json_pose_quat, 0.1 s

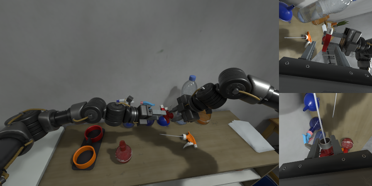R 568 -115 210, 30 48 -82, -87 -21 -45, 32. L 538 -45 236, 37 -87 -32, -33 -45 83, 56. Camera 129 8 631, 83 8 -56, 10 -100 0
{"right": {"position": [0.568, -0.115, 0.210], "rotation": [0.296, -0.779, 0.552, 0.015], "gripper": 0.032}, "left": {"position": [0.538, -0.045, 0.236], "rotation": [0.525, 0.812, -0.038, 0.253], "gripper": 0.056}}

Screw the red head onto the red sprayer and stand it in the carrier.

{"right": {"gripper": 0.001}, "left": {"position": [0.541, -0.051, 0.235], "rotation": [0.524, 0.813, -0.032, 0.252]}}
